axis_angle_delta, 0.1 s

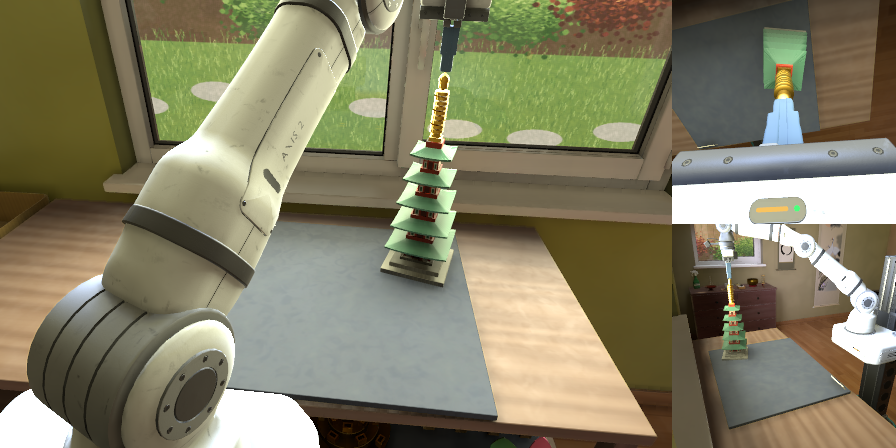R 675 -284 446, 0 0 -100, -12 -99 0, 0. Base. Camera -159 -167 600, 86 7 -51, 10 -99 2

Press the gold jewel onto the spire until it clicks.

position: -0.1 0.0 0.6; gripper: 3.0
base: 0.0 0.0 0.0
